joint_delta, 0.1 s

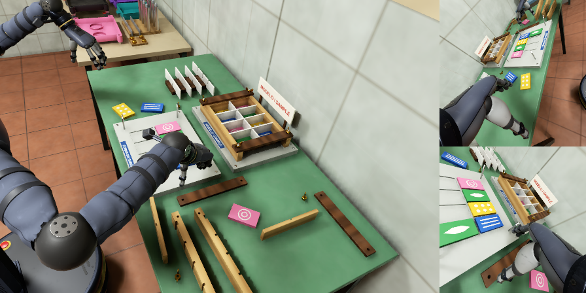R joints 72 75 -78 103 81 -48 6, 546 -356 92, 1 1 -100, 92 40 1, 96, tips 15 -9 124, 24 104 125, 7 103 125, -10 40 66, -22 39 59. L joints 35 58 -14 117 87 -87 -16, 460 270 173, 0 0 -100, -58 82 0, 96, tips 15 12 123, 21 -106 124, 4 -106 125, -13 -107 122, -28 -104 102. Torso joints 657. Base. Camera 181 -884 801, 48 55 -68, 80 -59 9

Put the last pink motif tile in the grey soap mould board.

R509500486495428494614500t500500500i500500500m500500500r500500500l500500500 L498500500500499502499500 T501
